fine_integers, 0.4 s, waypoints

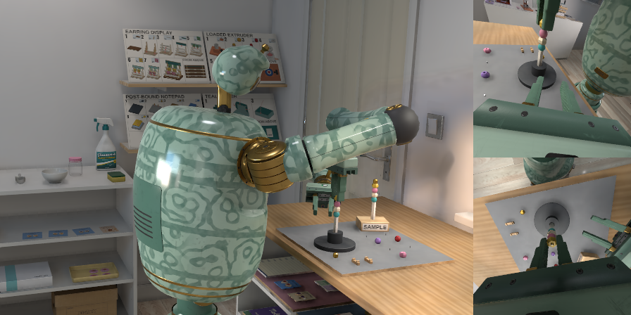R 406 -95 158, 0 0 -100, 12 99 0, 18. L 435 4 83, -60 -72 -35, -78 63 1, 34. Base. Camera -724 -1394 590, 51 84 -19, 86 -51 3
40552,-9453,15801,1874,31334,-38,1765,43507,369,8337,8533,-17738,5772,3374,0,0,0

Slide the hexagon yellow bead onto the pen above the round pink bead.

40507,-9479,15597,1870,31335,-34,1378,43494,367,8342,8526,-17737,5779,3374,21,-28,0
